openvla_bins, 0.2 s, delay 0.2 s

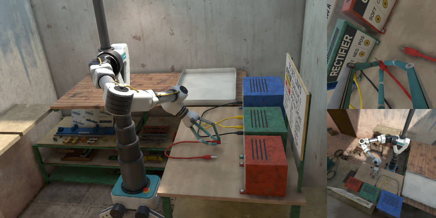R 259 156 1496, 76 64 10, -59 63 51, 17, tips 0 -13 198, 13 8 199, -14 7 199. Base. Camera 867, -11 -89 -43

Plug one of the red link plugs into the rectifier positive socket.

141 130 123 128 126 126 2 128 130 127 125 127 126 130 127 126 128 128 128
